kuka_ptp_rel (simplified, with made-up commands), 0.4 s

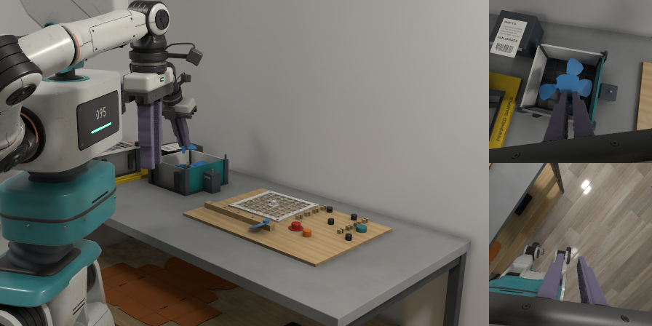R joints 137 45 -99 113 -50 100 -110, 329 -175 1189, 0 0 -100, 0 -100 0, 26. L joints 95 142 -86 125 -111 85 61, 118 663 1004, 8 41 -91, 98 -19 0, 9. Torso joints 393. Base. Camera 761 -1284 1521, -21 94 -27, 97 23 2

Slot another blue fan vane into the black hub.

R: PTP_REL {A1 0.30, A2 -0.07, A3 0.19, A4 -0.45, A5 0.33, A6 0.45, A7 -0.14}
L: PTP_REL {A1 -4.58, A2 -7.84, A3 -0.05, A4 -13.34, A5 -1.81, A6 5.60, A7 22.70}
L: GRIP(0.0)
SET_torso({t1 -3.6})
